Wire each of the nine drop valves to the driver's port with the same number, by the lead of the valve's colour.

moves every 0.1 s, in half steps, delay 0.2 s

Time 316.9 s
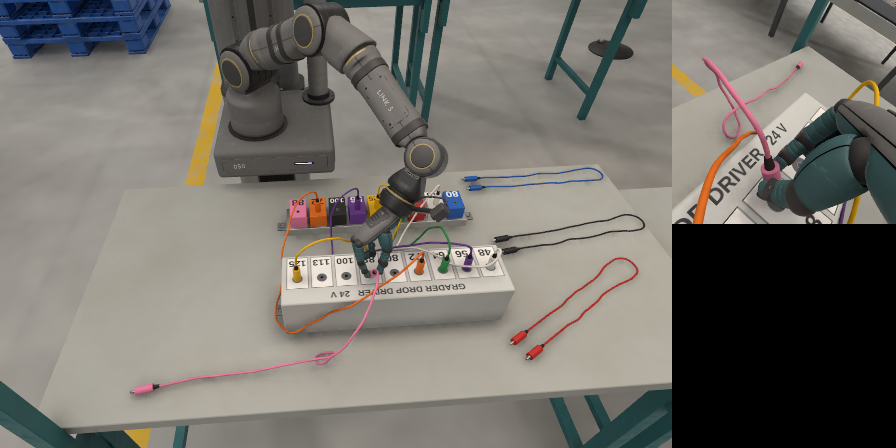C546 R515655369508594467403500476003t512528604i513550606m506538553e492582451

R496502506502500500500
R495500512504500500500
R495498518508500501500
R494498522510500503500
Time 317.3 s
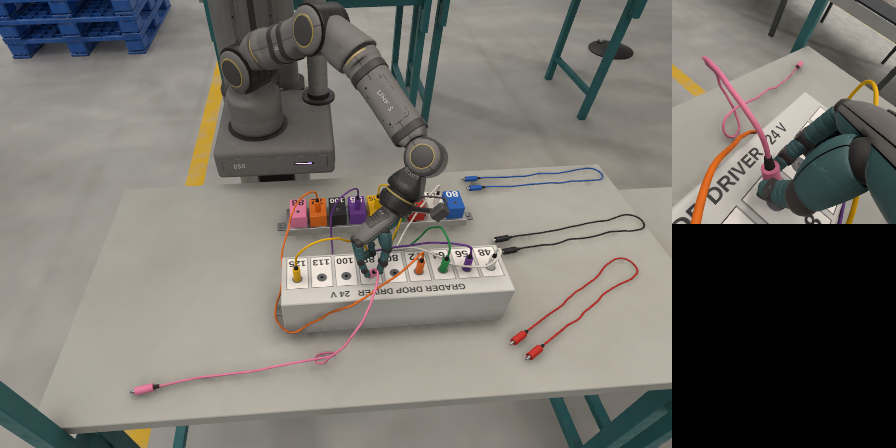C546 R515655369508594467403500476003t512528604i513550606m506538553e492582451

R492498524510500503500t500510497i502489496
R492500522t500511496i502487495
R495500518t500513495i503486494
R497500510t500515495i503485494
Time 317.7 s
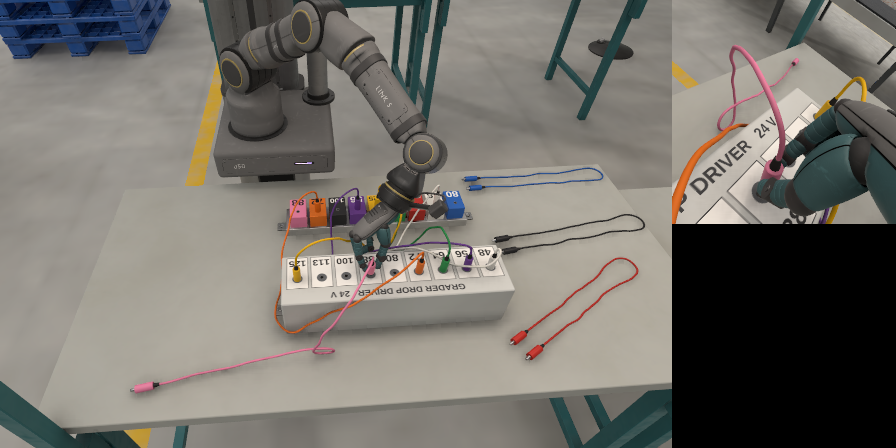C546 R514654373507596472403500476003t513528604i513549606m506538553e491580452

R498500502502500500500t501517494i503484494
R500498496t502518493i502483493
R501498492
R501500490t504517494
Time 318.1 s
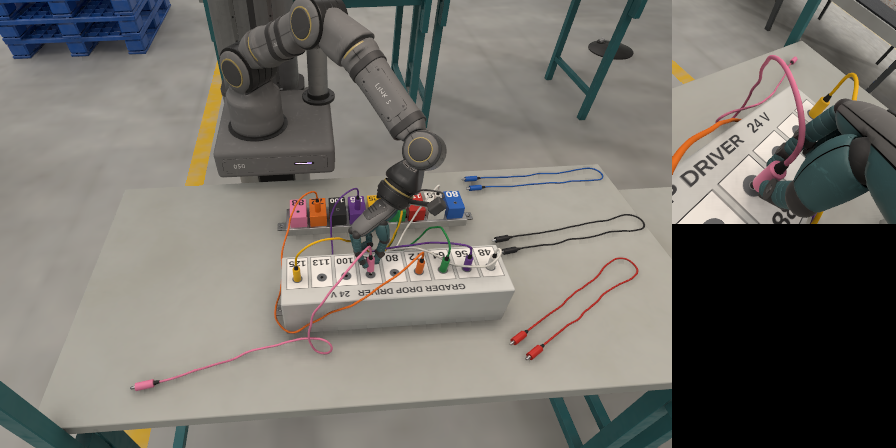C546 R514654374507596473403500476002t511529604i517549606m506538553e491580453

R499500490t505511497i495488495
R498502494t507504500i493493497
R498504498t509505500
R498508502t509509497i499490496
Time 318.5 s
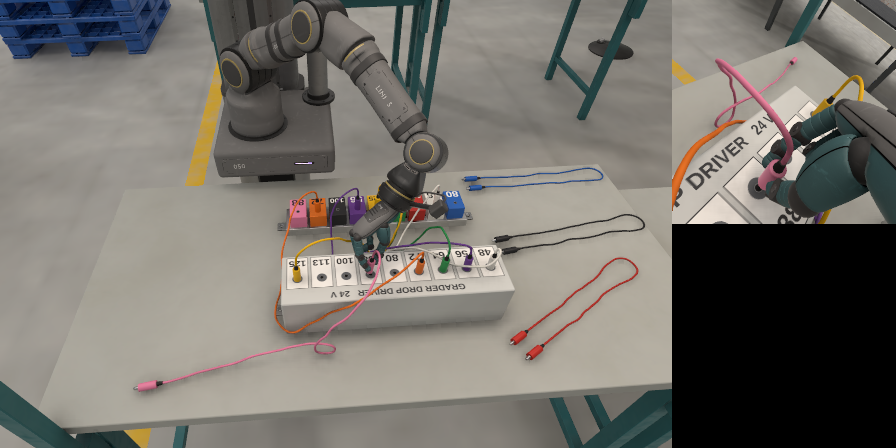C546 R514654372507596473403500476000t507531603i518549606m506538553e491581452

R498508502t505513495
R498506502t502515495i502489496
Rt500516495i502486495
R498504500t500516494i503483493
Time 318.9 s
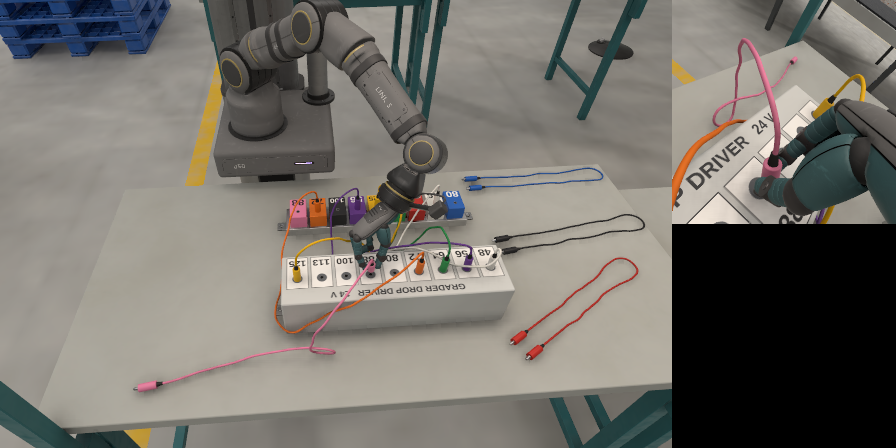C546 R514655373507596473403500476003t516529604i513550605m506538553e491581452

Rt500517494
Ri503482493
Rt499516494
hold
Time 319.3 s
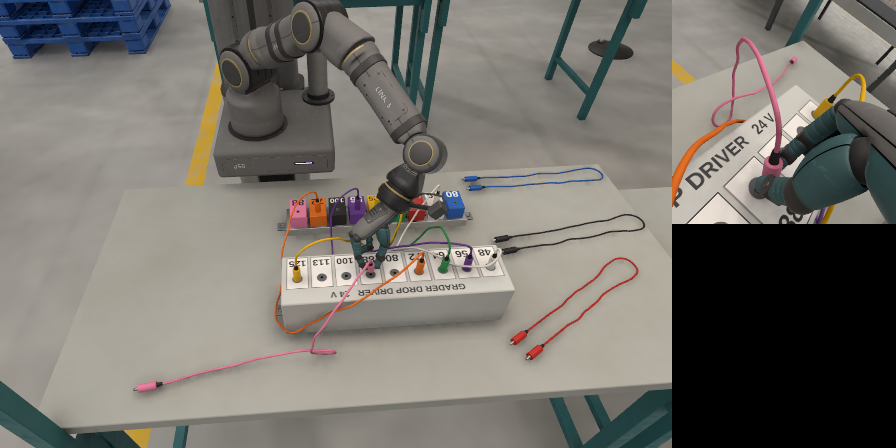C546 R514655373507596473403500476002t516529604i513550605m506538553e491581452

R500500500
R500496500
R498492500
R498488500
